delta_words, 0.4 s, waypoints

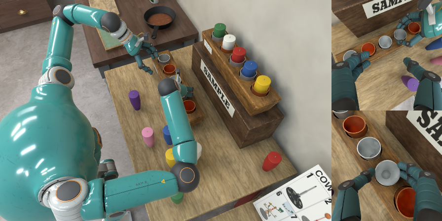R 21 828 649, 21 80 56, 97 -9 -23, 50, tips 0 -34 146, 12 32 147, -12 36 147. L -98 728 729, 57 82 -10, -17 0 -98, 75, tips 0 47 146, 12 -45 146, -12 -46 147. Base. Camera 934, -5 83 55, 100 5 0

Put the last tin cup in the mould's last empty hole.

R right 22 up 30 near 26 cw 1 open 7t500496500i500504500m500504500 L right 2 down 2 near 12 cw 1 close 13t500490499i500508500m500507499
